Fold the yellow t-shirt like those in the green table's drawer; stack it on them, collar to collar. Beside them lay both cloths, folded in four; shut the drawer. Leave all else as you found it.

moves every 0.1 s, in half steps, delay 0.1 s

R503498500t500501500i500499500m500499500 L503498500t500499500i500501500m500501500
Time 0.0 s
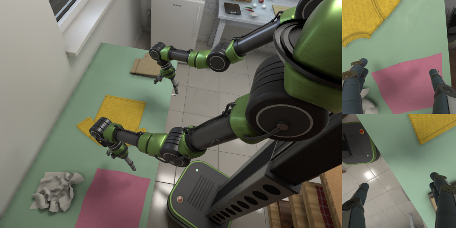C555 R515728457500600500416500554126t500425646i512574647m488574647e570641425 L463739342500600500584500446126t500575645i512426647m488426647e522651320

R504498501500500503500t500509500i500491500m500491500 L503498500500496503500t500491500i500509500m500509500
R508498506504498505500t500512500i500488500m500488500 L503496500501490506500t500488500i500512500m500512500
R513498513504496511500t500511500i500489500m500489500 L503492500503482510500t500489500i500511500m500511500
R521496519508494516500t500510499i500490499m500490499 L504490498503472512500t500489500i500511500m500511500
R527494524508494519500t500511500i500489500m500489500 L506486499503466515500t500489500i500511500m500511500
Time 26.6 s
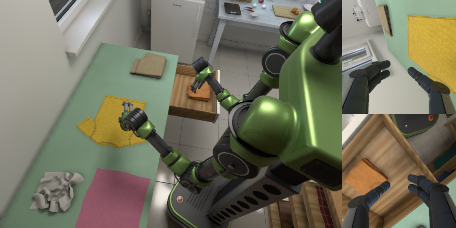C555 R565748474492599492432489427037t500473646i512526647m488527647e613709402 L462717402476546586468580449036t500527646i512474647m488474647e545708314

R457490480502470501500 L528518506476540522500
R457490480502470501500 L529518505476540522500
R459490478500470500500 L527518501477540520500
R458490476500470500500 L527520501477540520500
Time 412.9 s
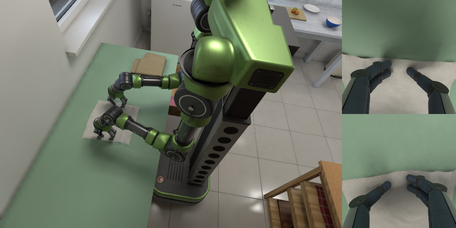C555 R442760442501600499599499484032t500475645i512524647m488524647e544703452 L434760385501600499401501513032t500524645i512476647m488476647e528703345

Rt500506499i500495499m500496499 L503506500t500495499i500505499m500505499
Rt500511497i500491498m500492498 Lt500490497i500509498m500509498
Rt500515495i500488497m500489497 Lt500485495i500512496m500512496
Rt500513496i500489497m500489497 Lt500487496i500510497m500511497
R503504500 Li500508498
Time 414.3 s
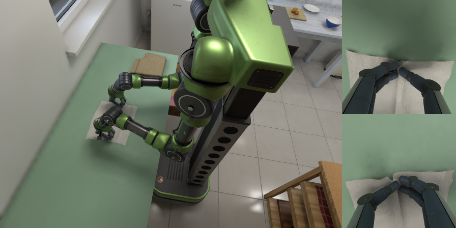C555 R442760442502600499599498484000t500492642i512508644m488507644e544703452 L434760385501600499401501513000t500506641i512493644m488493644e528703345

Rt500499501i500500501m500502501 Lt500502502i500499501m500499501
Rt500498501i500501501m500503501 Lt500503503i500498502m500497502
Rt500497502i500502502m500503502 Lt500504502i500497502
Rm500503502
Rt500496502
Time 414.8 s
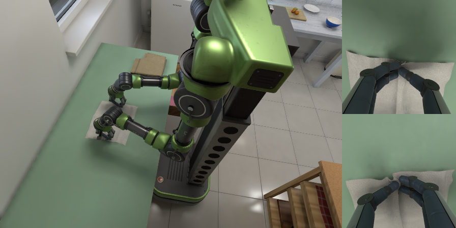C555 R442760442502600499599498484001t500491643i512509645m488509645e544703452 L434760385501600499401501513000t500508643i512492645m488492645e528703345

Lt500503501m500498501
Rt500500501i500500501m500500501 Lt500500501i500500501m500500501
Rt500505498i500496499m500496499 Lt500496499i500503499m500503499
Rt500510496i500493497m500493497 Lt500492497i500506498m500506498
Rt500509496 Lt500494497i500505498m500505498
Rt500510495i500492497m500493497 Lt500492496i500507497m500507497
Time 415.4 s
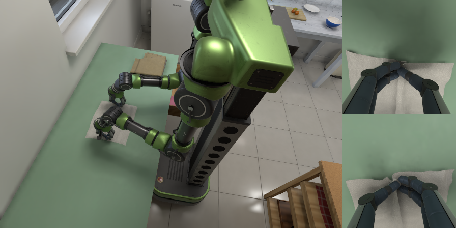C555 R442760442502600499599498484000t500493643i512507644m488505644e544703452 L434760385501600499401501513000t500505642i512494644m488494644e528703345

Rt500510495i500492497 Lt500491496i500507497m500507497
hold
Li500506498
Ri500492497
Li500507498m500507498
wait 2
Lt500492496i500507497m500507497
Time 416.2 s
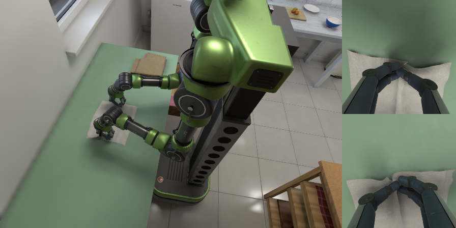C555 R442760442502600499599498484000t500493643i512507644m488505644e544703452 L434760385501600499401501513000t500503642i512496644m488496644e528703345

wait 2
R503494500 L501492498
R503484500500500497500 L501482498
R503468500 L503466500501500498500
R503454500501500496500t500509496 L503454500
R506444499499502494500i500494498 L504446501500498497500
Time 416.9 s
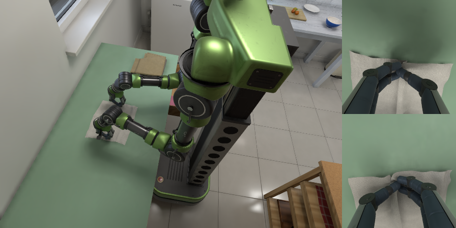C555 R442758442503600499599497484000t500494642i512505644m488505644e543703452 L434757385502600500401502513000t500503642i512496644m488496644e528703345

R506442499499502492500m500494498 L506442499500498497500
R508442499499502492500i500493498 L508442499498498496500
R511442499499502492500t500509496m500493497 L511442499499498494500
R514442498497502490500i500493497 L514442498499498494500
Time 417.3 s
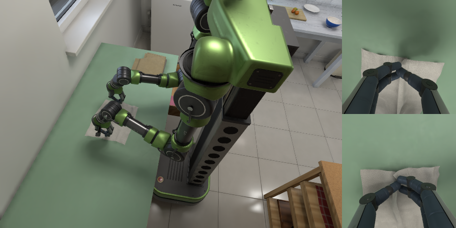C555 R443749442507600499598493483000t500495642i512505644m488505644e541703452 L435749385503600499401503512000t500503642i512496644m488496644e527703346

R517442498497502490500t500509496i500493497 L516442499499500494500t500497499i500503499m500503499
R517442498499502489500 L518442499499500494500t500504502i500498501m500498501
R520444497499502489500m500492497 L520444497499500494500t500504502i500497501m500497501
R520446497499504489500 L520446497499498494500i500498501m500498501
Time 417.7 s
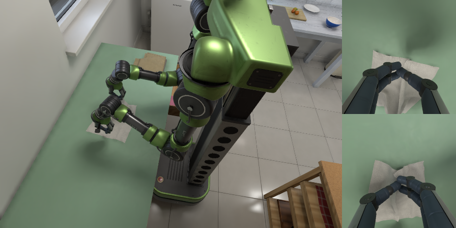C555 R445740442512599498598488482000t500495642i512504645m488505644e539703451 L437740385507600499401507512000t500505643i512495645m488495645e526703346

R522448497 L521448496499498494500t500501501
R525452497499502492500i500492497 L525452497498498493500t500495499i500504499m500504499
R531456496499502492500t500510496 L532456494499498492500t500489495i500508496m500509496
R538462494 L538462494499498492500t500488494i500510496m500510496
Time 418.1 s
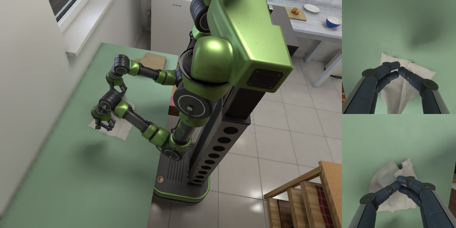C555 R449732441517598497597483481000t500495643i512504645m488505645e537703451 L441731384510600499401510511000t500505644i512495645m488495645e525703347

R543464493 L543466493500498490500t500492496i500507497m500507497
R547468491500500497500t500510495i500493497m500491496 L548468494499498489500t500499500i500502500m500502500
R550470493 L550470493499498489500t500503502i500498501m500498501
R549474492 L548472494497500490500i500499501m500499501
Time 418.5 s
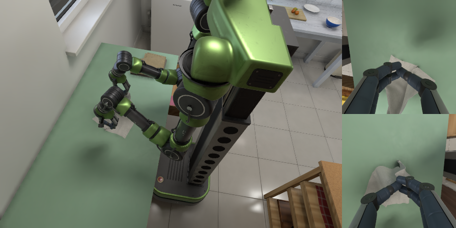C555 R455726440519598496596480481000t500496643i512503645m488505645e540703452 L447726383515599498402515510000t500504643i512496645m488496645e527703346

R545476494 L543476493499500492500t500501500
R535482494 L534482496
Lt500499500i500501500m500501500
hold
